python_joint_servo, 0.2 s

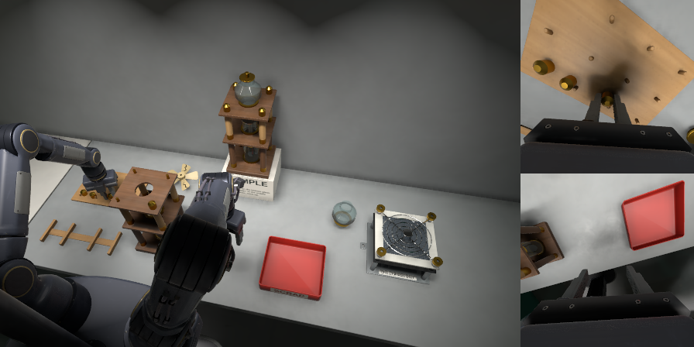R joints 15 3 14 124 -26 55 26, 328 -259 1051, 0 0 -100, -21 -98 0, 70. L joints 4 58 -17 83 -10 37 22, 531 299 826, 0 0 -100, 45 -89 -1, 21. Torso joints 586. Base. Camera -116 -468 1887, 63 15 -77, 21 -98 -2
right.servo_j([0.259, 0.050, 0.241, 2.171, -0.447, 0.961, 0.459])
right.gripper.move(0.070)
left.servo_j([0.065, 1.005, -0.294, 1.448, -0.166, 0.640, 0.377])
left.gripper.move(0.021)
torso.move(0.586)
base.move(0.000, 0.000, 0.000)

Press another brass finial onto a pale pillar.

left.gripper.move(0.000)
